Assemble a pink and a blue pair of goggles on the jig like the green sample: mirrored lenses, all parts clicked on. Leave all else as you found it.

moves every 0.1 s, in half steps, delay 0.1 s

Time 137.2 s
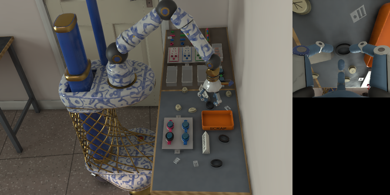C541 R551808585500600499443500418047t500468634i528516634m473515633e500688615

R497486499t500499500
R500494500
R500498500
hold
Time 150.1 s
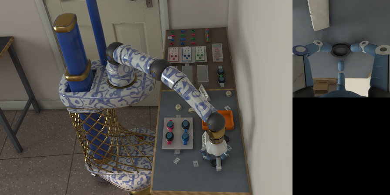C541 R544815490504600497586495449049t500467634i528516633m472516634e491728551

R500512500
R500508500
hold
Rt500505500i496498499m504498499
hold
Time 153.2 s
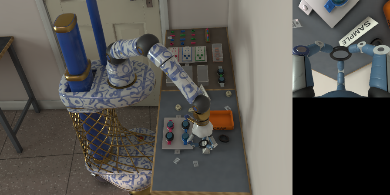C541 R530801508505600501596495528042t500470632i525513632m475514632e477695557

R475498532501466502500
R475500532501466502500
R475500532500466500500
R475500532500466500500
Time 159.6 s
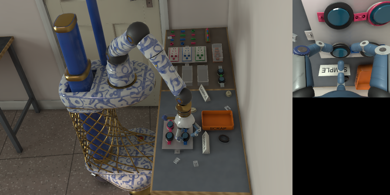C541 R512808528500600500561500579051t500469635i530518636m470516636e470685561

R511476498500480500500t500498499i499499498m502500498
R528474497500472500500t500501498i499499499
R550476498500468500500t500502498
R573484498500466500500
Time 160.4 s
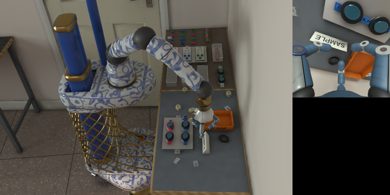C541 R536801526499600500523500597051t500467634i529517634m471517634e476690560

R594508497501466497500
R581514498501468497500
R564518499499470498500
R543518498499476498500
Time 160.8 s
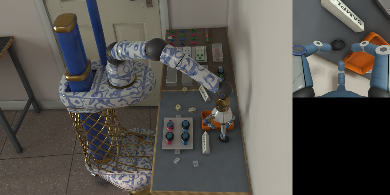C541 R556803526499600501495499600051t500467634i529517634m471517634e490708558

R522512498499486498500
R509504499499494498500
hold
hold
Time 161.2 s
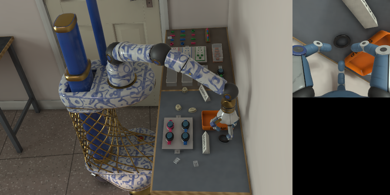C541 R559805526500600500488500599051t500467634i529517634m471517634e492711558

hold
R495512499
R489524497
R487532498
R490534499
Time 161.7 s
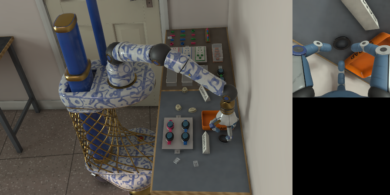C541 R558808525500600500488500599051t500467634i529517634m471517634e491711558

R492536498
R495534499
R497524499
R500512500
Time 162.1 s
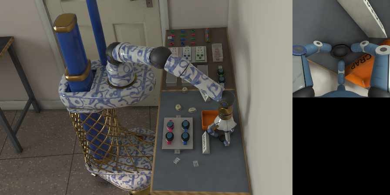C541 R557816525500600500488500599051t500467634i529517634m471517634e492715556

R500506500
hold
Rt500504499i495497499m505497499
R500506500
hold
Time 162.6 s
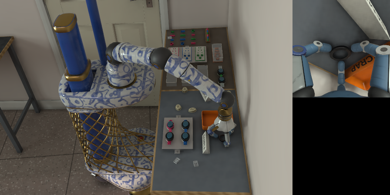C541 R557816525500600500488500599047t500469633i527516633m473516633e492715556

Rt500502500i495497500m504497500
R500504500t500498502i499499500m501499500
Rt500500501i497498498m503498498
hold
Rt500503498i495497498m505497498
Rt500502499i495498499m505497499
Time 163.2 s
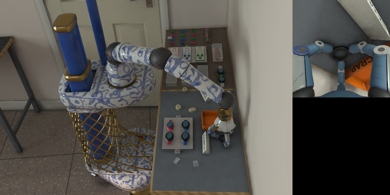C541 R557817525500600500488500599041t500470632i524513632m476514632e492715556

hold
hold
R500490500
R498476501
R493458504500508500500
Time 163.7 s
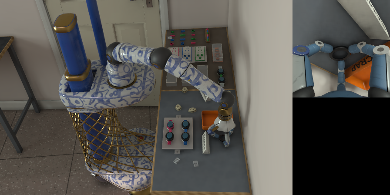C541 R557814525500600500488500599041t500470632i524513632m476514633e492714557

R484446508500518500500
R463444513500526500500
R440450520500532500500
R423464527501536502500
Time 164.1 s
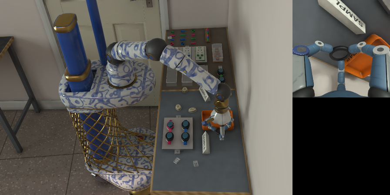C541 R549803528501600500507500600041t500470632i524513632m476514633e485699559

R415482533501536502500
R410494533501538502500
R410498533501538502500
R410500533501536502500
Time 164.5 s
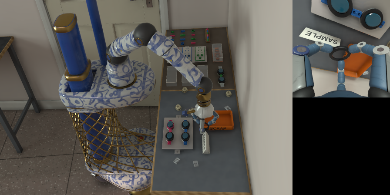C541 R532801534501600499531500595041t500470632i524513632m476514633e477688563

R410500533501536502500
R410500533501536502500
R413500534501536502500t500503499i497497499m504497498
R421504528501536502500
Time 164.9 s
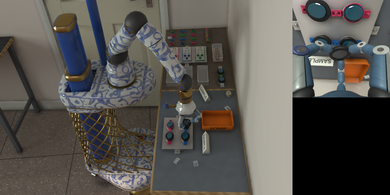C541 R510801542501600499559500581041t500470632i524513633m476514633e467675571

R433506524501536502500
R450506518501530502500
R468506512501520502500
R484504508501510502500
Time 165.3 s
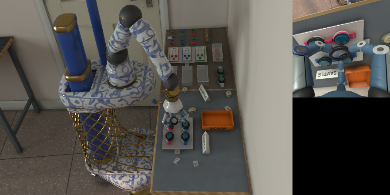C541 R499802547500600499575500566041t500470633i525513633m476513633e463672575

hold
R500500500
hold
hold
R495506503502502499500
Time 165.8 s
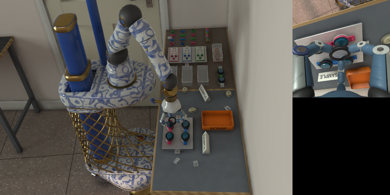C541 R498803547500600500576500565041t500470633i525513633m476513633e463672575

R490512506
R488516507502502499500
R490518506i495498498m503496498
R493516504502500499500
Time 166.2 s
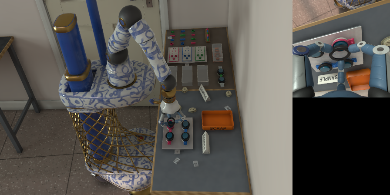C541 R497805548500600501577499564041t500470633i525513633m476513633e463672573

R497514502
R498512501
R498510501
R500508500
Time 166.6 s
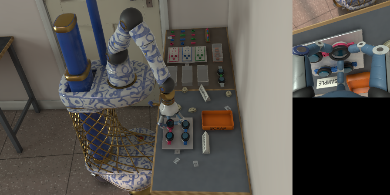C541 R496809549501600502577498564041t500470633i524513633m476512633e464674571

R500508500
R500506500
R500506500
R500504500
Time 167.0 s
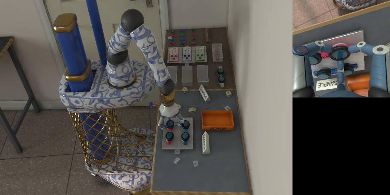C541 R495810549501600502577498564041t500470633i524513633m476512633e465675570

R500504500
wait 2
Rt500502499i498498499m503498499
Rt500501500i499499500m501499500
Rt500499500i501500500m499500500
Rt500499500i501501500m499501500
R500498500t500498500i502501500m498501500
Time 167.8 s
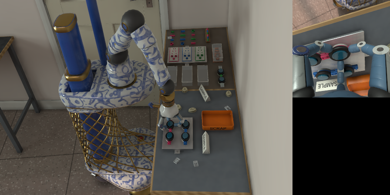C541 R495811549501600502577498564043t500469633i525513633m474513633e466676570

R500492500t500498500i502501500m498501500
R500484500
R500484500t500500499i502502500m499501500
R500490500t500503500i496499500m504500500
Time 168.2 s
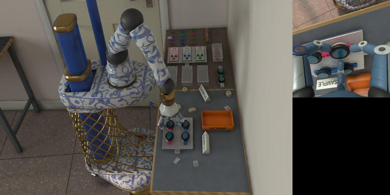C541 R495808549501600502577498564047t500467633i527514633m473514633e464674571

R500496500500496500500t500506500i495498500m505499500
R499500498500490500500m505498500
R499502498498486501500i496498500m504498500
R499502498498486501500t500502500i499500500m501500500
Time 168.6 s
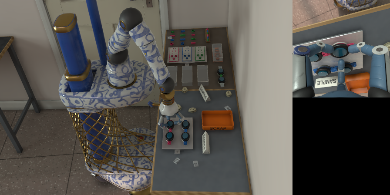C541 R495808548500600501573499569036t500473633i522512633m478513633e464674571

R500502500498486501500t500504498i495497497m505497497
R499504498498488501500t500502500i499500500m501499500
R499508498500492500500t500502499i496498498m504498498
R502510499t500506497i490495495m509495495
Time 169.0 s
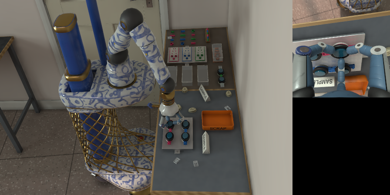C541 R495809548500600500566500575030t500475632i519511632m480511632e464675571

R500512500t500501500i499499500m501499500
R500514500t500503500i496498499m503498499
R500516500t500505499i494496497m506497498
R500518500t500503500i495497498m505497499
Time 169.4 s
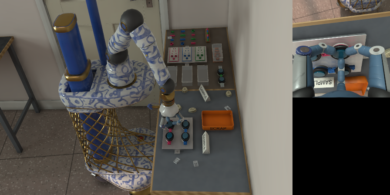C541 R495810548500600500566500575025t500478630i517510630m483510629e465675570

Rt500502500i496498499m503498500
Rt500501501i498499500m502499501
R501516502t500500502i499500501m501499502
Rm500500502
Rt500500501m500500501
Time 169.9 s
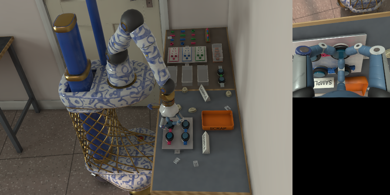C541 R495810548500600500566500575025t500477630i517509630m483510629e465675570

R500508500
R500500500t500499500i501500500m500501500
R500492500i501501500m499501500
R501484502500502500500t500498500i502501500m498501500
R501476502500506500500t500497501i504502501m496502501
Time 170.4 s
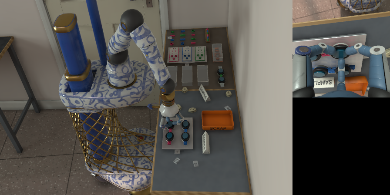C541 R495809548500600500566500575027t500476630i518510630m483511629e464674571

R504474502500512500500t500500503i502502503m497501503
R523472507500518500500t500504501i498499500m502499501
R546472514500522500500t500502502i500501502m499500502
R570480523500524500500t500504499i496498499m503498499
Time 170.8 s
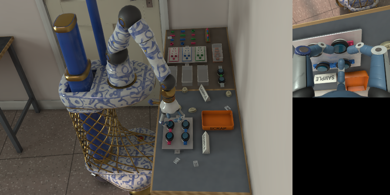C541 R497804549500600500572500569031t500476632i520511632m480512631e463672575

R587490529500524500500t500499501i501501501m499500501
R599498534500524500500
R603500536500524500500
R603500536500524500500
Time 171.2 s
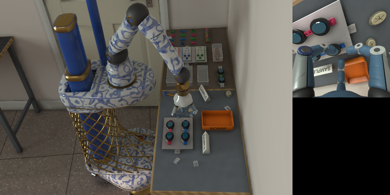C541 R515801555500600500584500554028t500477632i519511632m481511632e472674579

R603500536499524498500
R602500534499524498500
R602500534499522498500
R602502534501522497500
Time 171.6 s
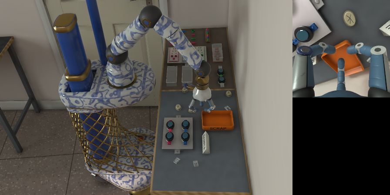C541 R541801564499600500593501536030t500477633i520511632m480511632e489682585

R602504534501524497500
R593508531499524498500
R576514526499522498500
R555518518499518498500
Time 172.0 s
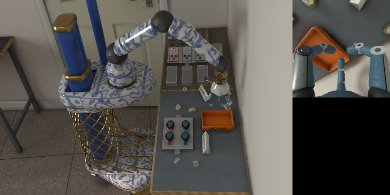C541 R560802570499600500598501521030t500477633i520512632m480511632e498691589

R535518512499514498500
R517510506501508497500
hold
R499500498
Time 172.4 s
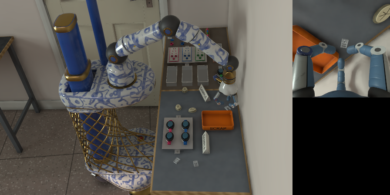C541 R569805573500600500600500510030t500477633i520512632m480511632e504697591

R499500498500500500500
hold
hold
R502510503
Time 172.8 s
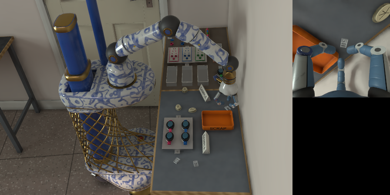C541 R569805573500600500600500510030t500477633i520512632m480511632e503697591

R506522506500502500500
R509532507
R506536506500502500500
R505532504
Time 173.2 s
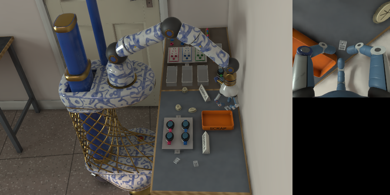C541 R570810574500600500600500509030t500477633i520512632m480511632e506702591

R501530502
R500522500
R500514500
hold
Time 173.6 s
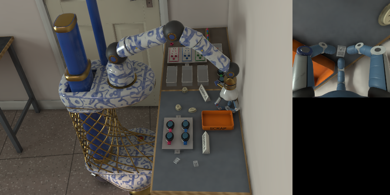C541 R571816575500600500600500508030t500477633i520512632m480511632e508705591

hold
Rt500503500i498499501m502499501
Rt500505500i496498501m504498501
Rt500505500m504498500
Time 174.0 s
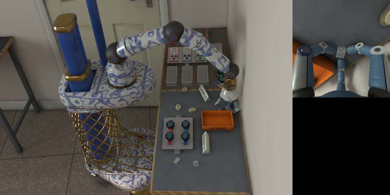C541 R571817575500600500600500508028t500478633i519511633m481511633e508705591

Rt500504500i495497500m505497500
Rt500501500i498498500m504498500
Rt500500499i497498498m503499498
Rt500502497i495497496m504498496
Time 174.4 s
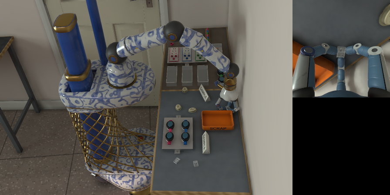C541 R571816575500600500600500508021t500481633i516510633m485509633e508705591

Rt500502498i496498497m502498497
Rt500503499i496497498m502498499
Rm501499500
Ri497497498
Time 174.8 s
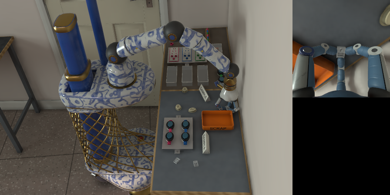C541 R571817575500600500600500508020t500481633i515510633m485508632e508705591

R500498500m502499499
R500490500
R499476498
R494458494500504500500
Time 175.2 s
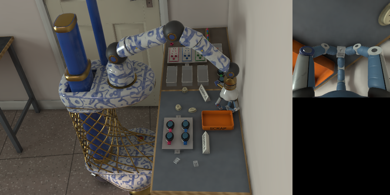C541 R571814575500600500600500508020t500481633i515510633m485508632e507703591

R487446487500510500500
R469444467500514500500
R449452449500516500500
R434466432500518500500
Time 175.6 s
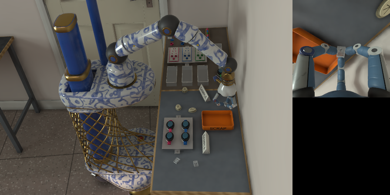C541 R564803568501600500600499499020t500481633i515510633m485508632e500693589

R425484426501518502500
R424496424501518502500
R423500422499518503500
R423500422498518501500t500503498i497496498m501499500
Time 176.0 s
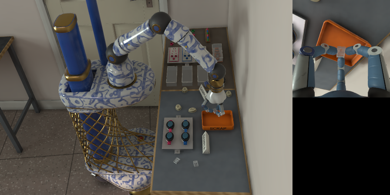C541 R548801551500600500599500485020t500481633i515510633m485508632e492687582

R423500422500516500500
R424498424500516500500
R425500426501518502500
R424500424501518502500
